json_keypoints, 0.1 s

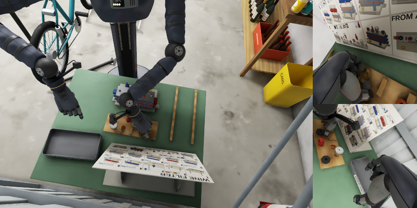R 491 -279 953, 0 0 -100, 94 35 0, 47, tips 15 5 125, 14 89 126, 6 44 74, -10 41 65, -22 39 59. L 605 -11 809, 0 0 -100, -82 -57 0, 17, tips 17 -25 106, 17 -69 107, 6 -43 74, -10 -40 66, -22 -39 60. Camera 892 -66 1751, -41 16 -90, 21 97 8
{"right": {"points": [491.2, -278.2, 1072.6, 459.7, -290.1, 952.7, 522.4, -267.0, 952.5], "thumb": [14.6, 4.6, 124.6], "index": [14.5, 89.2, 125.6], "middle": [6.3, 43.7, 74.1], "ring": [-10.2, 40.6, 65.5], "little": [-21.7, 39.3, 59.4]}, "left": {"points": [604.7, -11.0, 928.6, 590.2, -21.7, 808.5, 620.1, -0.8, 808.6], "thumb": [17.0, -24.7, 105.9], "index": [17.0, -69.1, 107.3], "middle": [6.2, -43.4, 74.3], "ring": [-9.7, -40.1, 66.0], "little": [-21.5, -39.2, 59.9]}}

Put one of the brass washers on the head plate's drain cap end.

{"right": {"points": [491.3, -278.1, 1072.8, 459.9, -290.0, 952.9, 522.5, -267.0, 952.8], "index": [14.5, 89.4, 125.6], "middle": [6.3, 43.6, 74.0], "ring": [-10.2, 40.6, 65.4], "little": [-21.5, 39.5, 59.0]}, "left": {"points": [604.9, -10.6, 928.5, 590.3, -21.3, 808.5, 620.1, -0.4, 808.5], "thumb": [16.5, -25.0, 105.7], "index": [16.9, -69.2, 107.4], "middle": [6.2, -43.4, 74.0], "ring": [-9.7, -40.1, 65.7], "little": [-21.3, -39.2, 59.5]}}
